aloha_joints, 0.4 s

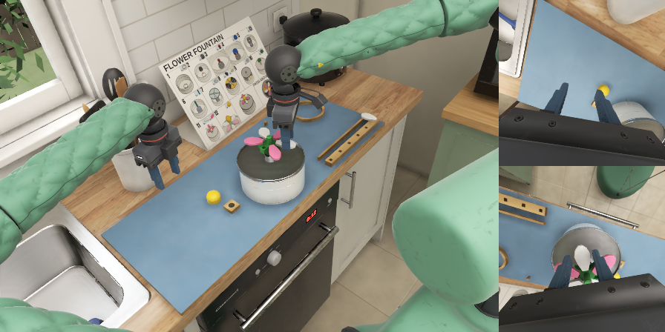R joints 124 32 -108 114 -64 80 24, 645 -32 171, 0 0 -100, -78 63 -1, 39. L joints 123 55 -110 114 109 -90 89, 686 280 159, -1 0 -100, 56 -83 0, 50. Torso joints 553. Camera -57 337 799, 70 -26 -67, -42 -90 -10
[2.142, 0.965, -1.920, 1.982, 1.906, -1.567, 1.558, 0.46, 2.168, 0.564, -1.885, 1.990, -1.115, 1.403, 0.417, 0.35, 0.553]

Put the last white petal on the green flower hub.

[2.142, 0.963, -1.920, 1.981, 1.907, -1.567, 1.559, 0.46, 2.152, 0.644, -1.855, 1.977, -1.131, 1.471, 0.032, 0.35, 0.553]
